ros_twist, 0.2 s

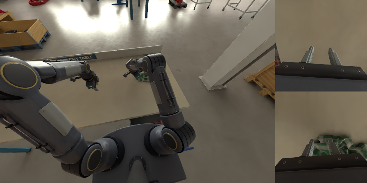R 629 -135 869, 14 -26 -96, 93 35 4, 42. L 502 210 1001, 14 0 -99, 99 0 14, 45. Base. Head -12 57. Camera 42 -13 1569, 53 -11 -84, -20 -98 0

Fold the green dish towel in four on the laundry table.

right_twist: {linear: {x: 0.000, y: -0.011, z: -0.034}, angular: {x: -0.18, y: -0.05, z: 0.12}}
right_gripper: {position: 0.042}
left_twist: {linear: {x: 0.000, y: 0.002, z: 0.000}, angular: {x: 0.00, y: 0.00, z: 0.00}}
left_gripper: {position: 0.045}
cmd_vel: {linear: {x: 0.000, y: 0.000}, angular: {z: 0.00}}
head: {pan: 0.00, tilt: 0.00}
